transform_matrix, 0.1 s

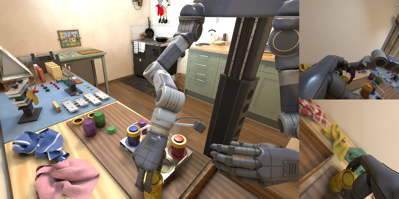R 578 142 106, 1 1 -100, 93 36 2, 50, tips 13 13 124, 24 78 125, 6 78 125, -10 43 56, -22 41 51. L 433 254 237, 7 -92 -38, -95 6 -32, 76, tips 15 -1 125, 21 -92 126, 4 -92 125, -12 -93 122, -28 -94 108. Base. Camera 757 375 524, -52 -72 -47, -81 59 0
right matrix: -0.363 0.932 0.015 0.578 0.932 0.363 0.013 0.142 0.006 0.018 -1.000 0.106; gripper: 0.050; thumb: 0.013 0.013 0.124; index: 0.024 0.078 0.125; middle: 0.006 0.078 0.125; ring: -0.010 0.043 0.056; little: -0.022 0.041 0.051
left matrix: -0.316 -0.946 0.068 0.433 -0.379 0.060 -0.924 0.254 0.870 -0.318 -0.377 0.237; gripper: 0.076; thumb: 0.015 -0.001 0.125; index: 0.021 -0.092 0.126; middle: 0.004 -0.092 0.125; ring: -0.012 -0.093 0.122; little: -0.028 -0.094 0.108
base: 0.000 0.000 0.000

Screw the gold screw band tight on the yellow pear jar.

right matrix: 0.013 1.000 0.016 0.577 1.000 -0.013 -0.005 0.142 -0.005 0.016 -1.000 0.101; gripper: 0.035; thumb: 0.017 0.048 0.115; index: 0.022 0.059 0.121; middle: 0.006 0.060 0.120; little: -0.021 0.041 0.052
left matrix: -0.316 -0.946 0.068 0.434 -0.379 0.060 -0.924 0.254 0.870 -0.317 -0.377 0.237; thumb: 0.015 -0.001 0.124; ring: -0.012 -0.092 0.121; little: -0.029 -0.093 0.108
